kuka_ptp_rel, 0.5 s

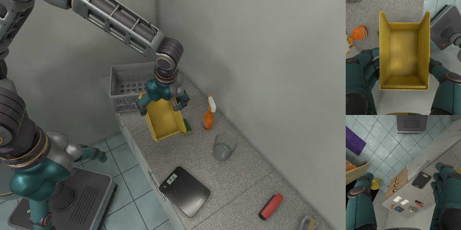R joints -15 18 -1 104 -21 64 -66, 609 -145 1357, 0 0 -100, 0 100 0, 202, tips 0 -119 232, 37 116 235, 0 116 235, -37 116 235. L joints -10 42 -17 77 -22 71 46, 742 326 1242, -15 20 -97, -78 -63 -1, 142, tips 0 89 232, 37 -82 235, 0 -81 235, -37 -81 235. Torso joints 288. Camera 929 -270 1962, -13 60 -79, 97 23 2

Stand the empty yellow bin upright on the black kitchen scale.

L: PTP_REL {A1 5.13, A2 -1.14, A3 6.33, A4 6.41, A5 12.07, A6 -22.13, A7 2.82}
L: GRIP(127.5)
